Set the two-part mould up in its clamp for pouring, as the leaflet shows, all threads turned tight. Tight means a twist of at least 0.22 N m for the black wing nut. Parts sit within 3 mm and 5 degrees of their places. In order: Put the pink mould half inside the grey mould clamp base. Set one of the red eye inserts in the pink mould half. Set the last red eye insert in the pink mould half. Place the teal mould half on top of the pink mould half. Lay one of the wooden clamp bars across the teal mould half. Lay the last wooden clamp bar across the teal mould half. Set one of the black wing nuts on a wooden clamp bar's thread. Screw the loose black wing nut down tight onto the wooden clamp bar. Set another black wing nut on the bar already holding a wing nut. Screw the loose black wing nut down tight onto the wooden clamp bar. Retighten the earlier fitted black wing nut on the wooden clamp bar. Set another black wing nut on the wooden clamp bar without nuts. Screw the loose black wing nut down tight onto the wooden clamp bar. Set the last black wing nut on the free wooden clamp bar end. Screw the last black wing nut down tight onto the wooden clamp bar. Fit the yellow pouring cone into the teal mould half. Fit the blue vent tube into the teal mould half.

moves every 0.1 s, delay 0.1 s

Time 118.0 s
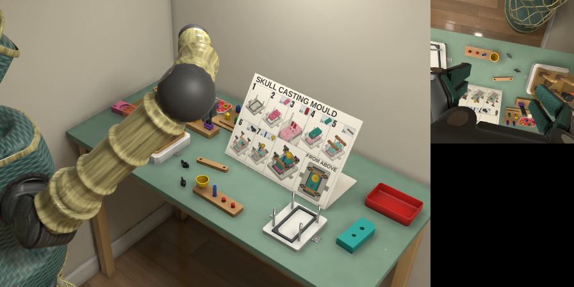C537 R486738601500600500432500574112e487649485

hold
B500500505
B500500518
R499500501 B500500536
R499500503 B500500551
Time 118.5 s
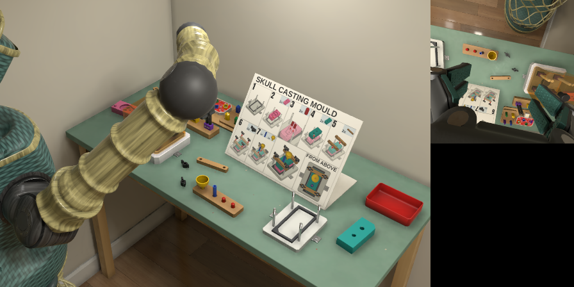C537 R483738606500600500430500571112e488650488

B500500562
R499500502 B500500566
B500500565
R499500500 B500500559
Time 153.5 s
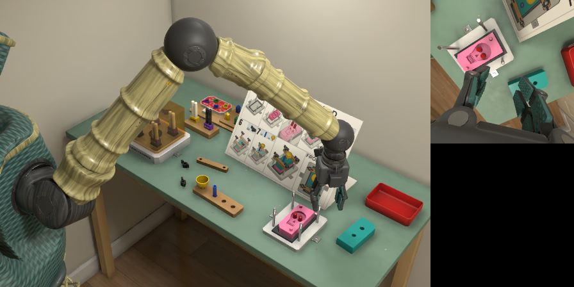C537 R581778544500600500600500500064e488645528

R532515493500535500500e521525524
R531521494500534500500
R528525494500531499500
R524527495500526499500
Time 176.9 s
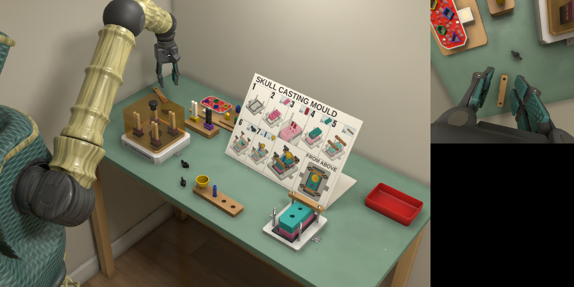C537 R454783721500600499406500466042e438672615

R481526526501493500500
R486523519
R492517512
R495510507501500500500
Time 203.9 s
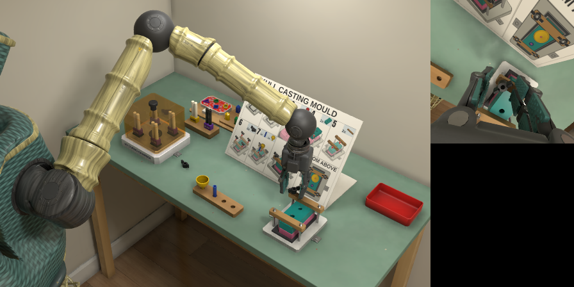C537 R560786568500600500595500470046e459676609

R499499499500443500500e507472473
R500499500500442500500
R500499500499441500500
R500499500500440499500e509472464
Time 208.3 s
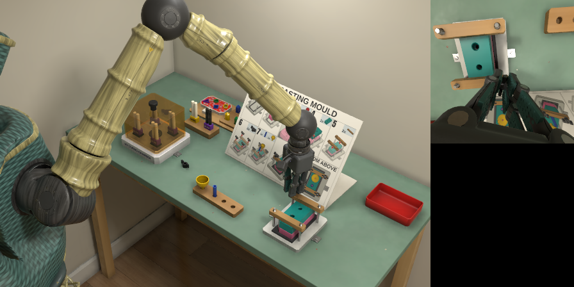C537 R560786567500600500463500593013e470647569

R499499502500561501500
R499499502500560500500e486528545
R499499502500560500500
R499499502500560501500
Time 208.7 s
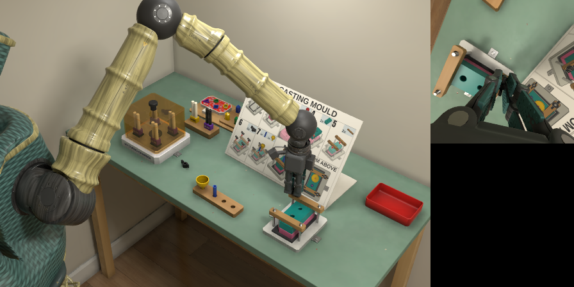C537 R560786567500600500550500587013e464657588

R499499501500559501500e491531535
R499499501500558501500
R499499502500557500500e493531529
R499499501500557500500
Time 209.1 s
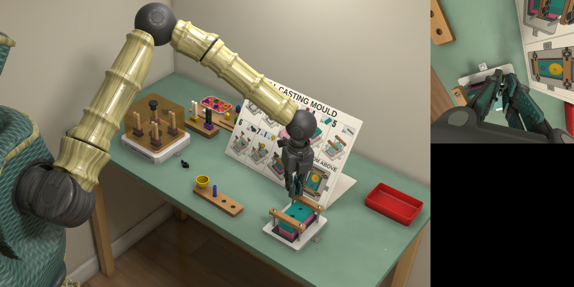C537 R560786567500600500599500517013e460670603

R499499501500556501500e496528522
R499499500500555501500
R499499500500555500500e496526518
R499499501500554500500
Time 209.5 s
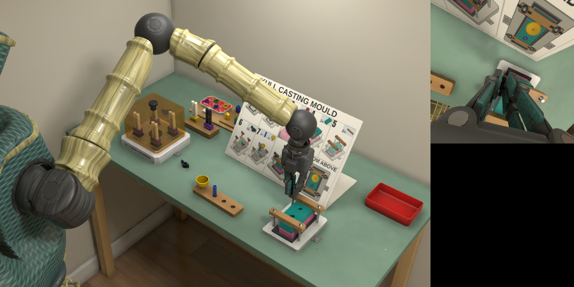C537 R560786567500600500579500438013e458681613

R499499501500539501500e498518511
R499499501500517500500
hold
hold
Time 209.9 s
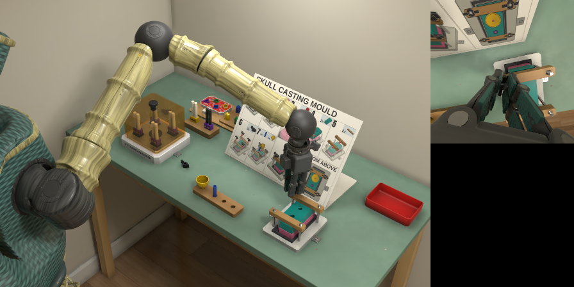C537 R560786567501600500534499406013e457689618

R499499501501500501533
hold
R499499499500499500500
hold
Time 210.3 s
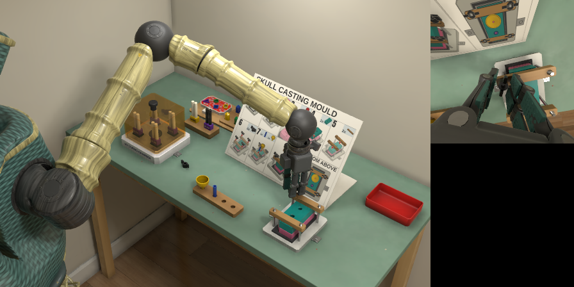C537 R560786568500600500533501406039e457689618

R499500499500493500500
R500500500500473500500e502489493
R500500500500454500500
R499499500500446500500e503477485
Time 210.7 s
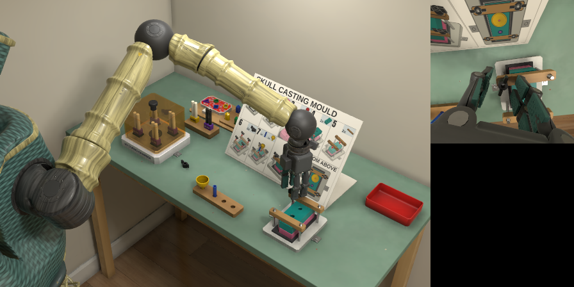C537 R560786567500600500550500413046e458687616

R499498499500445499500
R500499500499445499500
R500499500499444500500e505474478
R499499500500443500500e506474476
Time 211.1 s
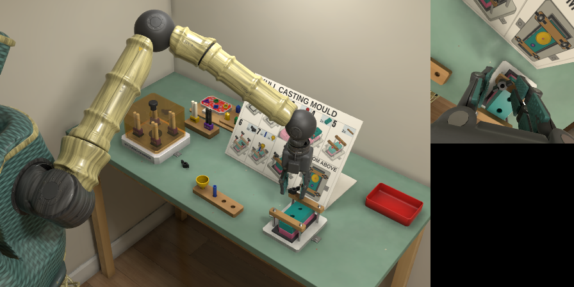C537 R560786567500600500597500476046e459676608

R499500500500442500500
R499499500500441499500e508471470
R500499500500441500500
R500499500500440500500
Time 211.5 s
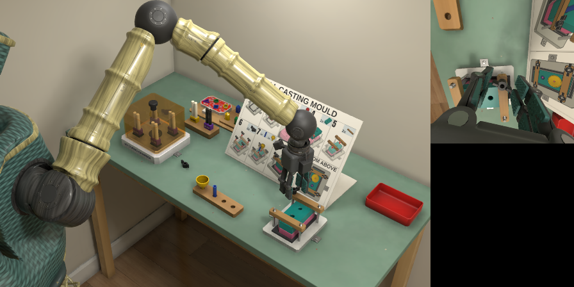C537 R560786567500600500581500558046e462664597

R500499500500440500500e511473461
R499499500500440499500
R499499501500440499500
R499499500500440500500e514480455
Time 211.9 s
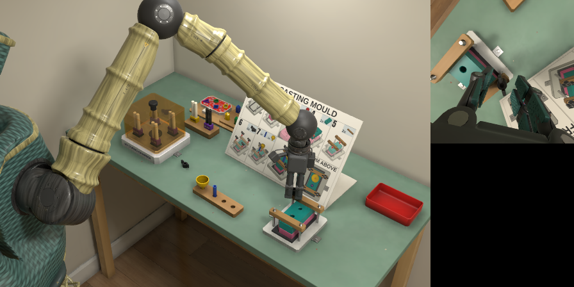C537 R560786567500600500506500600046e467652580

R500499499499440500500
R500500500499440500500
R500499501500440500500
R499499500500440500500e517490451
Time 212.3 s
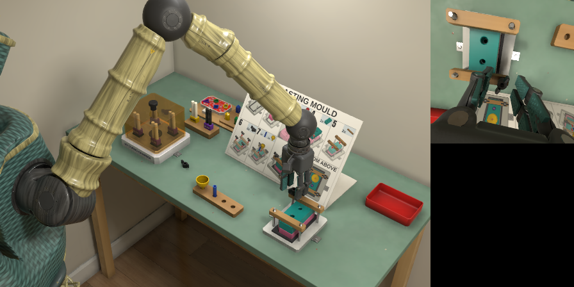C537 R560786568500600499426500567046e473645560

R500499499500440500500
R499500500500440500500e517497452
R499500500500440500500
R499499500500440500500
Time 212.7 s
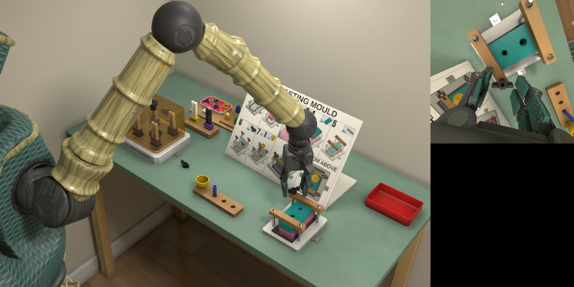C537 R560786568500600500401500483046e481642539

R500499500500440500500e518506452
R500500500500441500500
R499500500500441500500
R499499500500440500500
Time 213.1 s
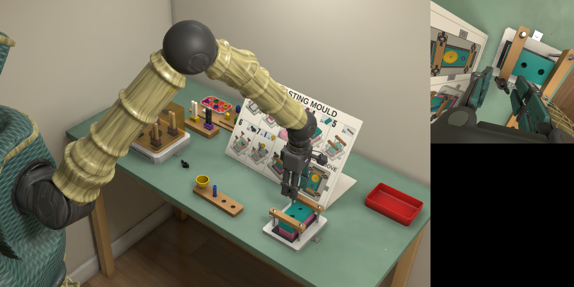C537 R560786568500600500452500412046e488644519

R500499499500440500460
R500500500500456500460
R499500500500480500460
hold
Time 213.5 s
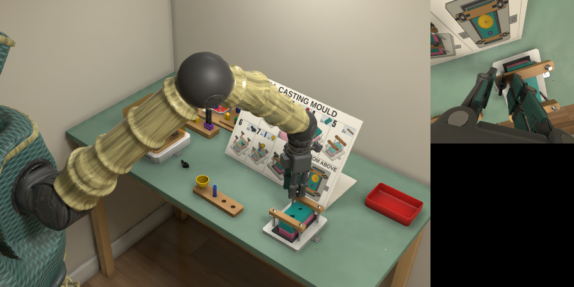C537 R560786568500600500530500405020e496652499

hold
R499499500500516500500e494492515
R499499500500540500500
R499499500500556500500
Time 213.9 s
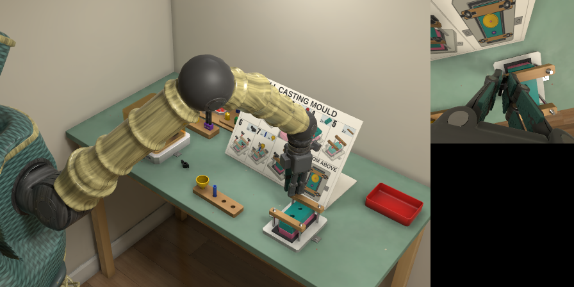C537 R560786568500600500527500404013e496651501

R499499501500561500500
R499499500500561500500
R499499501499561500500e478487555
R499499501499561500500
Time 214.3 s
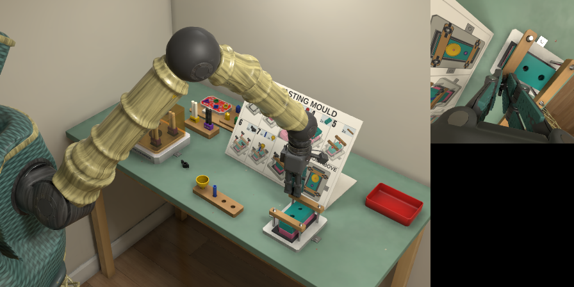C537 R560786568500600501445501417013e488644518

R499499502499561500500
R499499501500560500500e480499554
R499499502500560500500
R499499502499560500500
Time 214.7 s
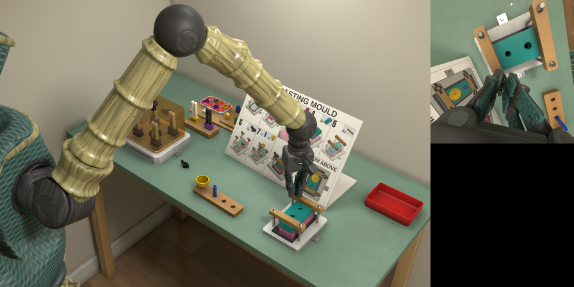C537 R560786567500600501400500492013e480642540

R499499502499560500500
R499499502500560500500
R499499502500560500500e483515552
R500500502500560501500
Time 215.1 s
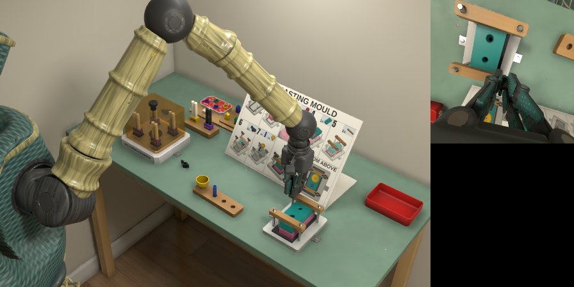C537 R560786567500600500432500573013e473645561

R500500502500560501500
R500500501500560500500e484525550
R499500501499560500500
R500500501499561501500
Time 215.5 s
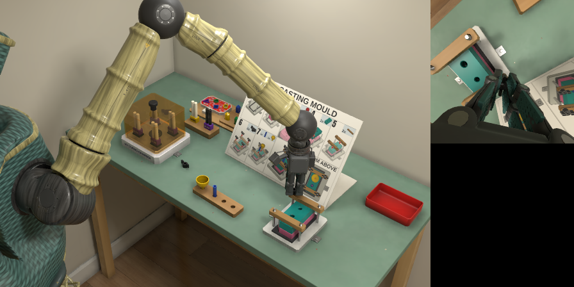C537 R560786567500600501514499599013e466653581

R500500501500561501500e489530540
R500500501500559500500
R500500501500558500500e491531533
R500500501500558500500
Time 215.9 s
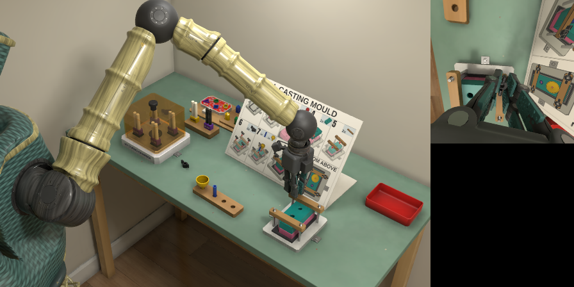C537 R560786567500600500586500551013e462665598

R500500501500557501500e493530528
R500500500500557501500
R500500500500556501500e495528522
R499500500500555500500
